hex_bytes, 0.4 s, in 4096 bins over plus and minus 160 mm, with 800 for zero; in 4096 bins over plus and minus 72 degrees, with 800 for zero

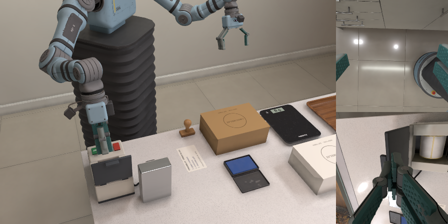R -182 662 664, 12 94 -31, -26 33 91, 0. L 311 695 1360, 14 91 -39, -93 -2 -36, 120. Camera 1780, 0 62 78, 100 0 0

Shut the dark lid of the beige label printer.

77163C9EB84981F7D8FFF800800800800800800000
